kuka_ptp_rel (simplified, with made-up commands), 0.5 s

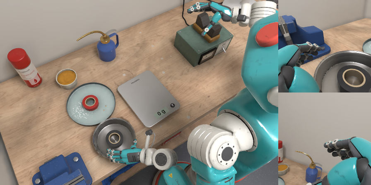R joints 65 47 -31 136 -122 68 -94, 324 -37 1250, 22 79 -57, 94 -1 35, 63, tips 10 -8 81, 14 69 82, 3 70 83, -8 70 80, -19 69 68. L joints -46 16 11 138 -37 -51 123, 215 284 961, 76 0 -65, -11 -98 -14, 63, tips 10 16 76, 14 -78 77, 3 -80 78, -9 -80 75, -19 -76 62. Torso joints 461. Camera -7 374 1702, 42 -29 -86, -53 -85 2

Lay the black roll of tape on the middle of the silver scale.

R: PTP_REL {A1 -0.01, A2 -0.03, A3 -0.03, A4 -0.09, A5 -0.01, A6 -0.03, A7 -0.06}
L: PTP_REL {A1 10.51, A2 -0.24, A3 -3.18, A4 -10.77, A5 -0.63, A6 1.15, A7 -0.55}
